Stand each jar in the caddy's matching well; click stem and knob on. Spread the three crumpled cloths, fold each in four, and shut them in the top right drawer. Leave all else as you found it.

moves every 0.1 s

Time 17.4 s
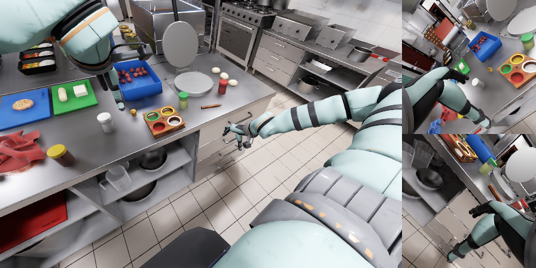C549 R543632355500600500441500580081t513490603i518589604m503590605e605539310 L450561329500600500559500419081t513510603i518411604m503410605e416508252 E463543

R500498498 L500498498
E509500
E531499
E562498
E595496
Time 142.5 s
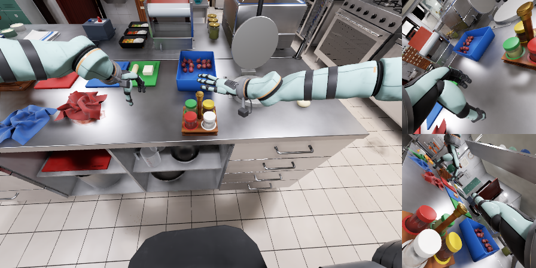C553 R510592361463588530431453556024t547587563i522618585m504628585e600533299 L444590359500600500475500403061t511498604i519424605m503425606e393525280 E494546

R469492504 Lt501499500m501500499
R469496504 Lt501499500i499500500
R470502505
R473507504 L501498499t502500500
R482514502e482513510
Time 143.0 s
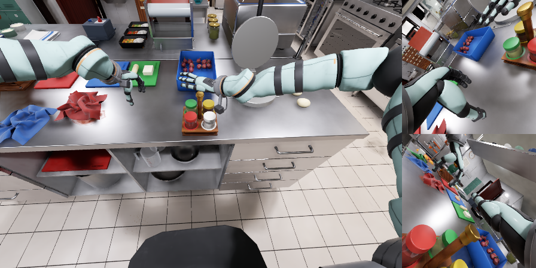C553 R494593364464588529431453556024t547587563i522618585m504628585e586533306 L444590359500600500475500403060t512497604i518424605m504425605e393525280 E494546

R492518500 Lt501500500
R498515499
R500509499
R501503499
hold
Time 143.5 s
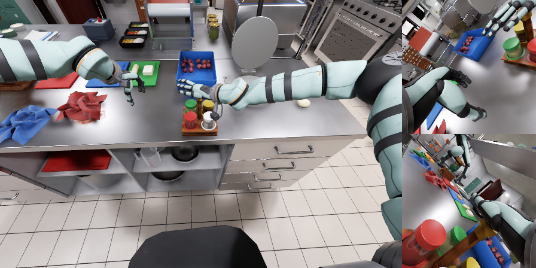C553 R493600364463588530431453555024t547587563i522618585m504628585e584539308 L444590359500600500475500403060t513497604i518424605m504425605e393525280 E494546

hold
hold
hold
R502498499
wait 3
R500500499
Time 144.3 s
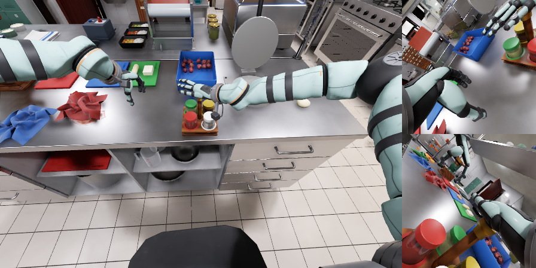C553 R493600364463588530431453556024t547587563i522618585m504628585e584539308 L444590359500600500475500403060t513497604i518424605m504425605e393525281 E494546

R500502499
R500503499
R500502499
R500502498
R500502498
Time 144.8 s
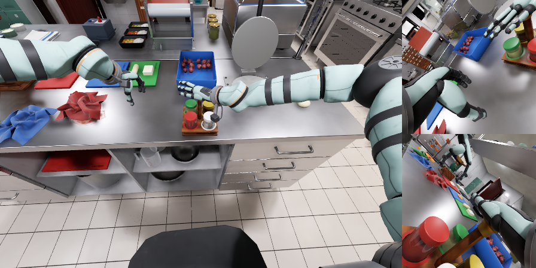C553 R493602364463588530432453556024t547587563i522618585m504628585e584541308 L444590359500600500475500403060t513497604i518424605m504425605e393525280 E494546

R500502499
R500501499
R500501499
R500501499t499500500
R501501499
